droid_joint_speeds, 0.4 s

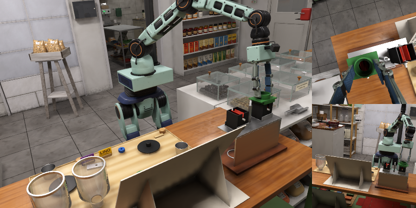R joints -32 49 -23 61 10 61 16, 683 203 265, 23 -7 -97, -4 -100 7, 53. Torso joints 438. Base. Camera 1256 -618 647, -80 45 -41, 52 85 -8

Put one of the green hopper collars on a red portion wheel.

[0.15, 0.08, 0.09, -0.17, 0.11, 0.15, -0.09, 0.68, 0.000, 0.000, 0.000, 0.000]
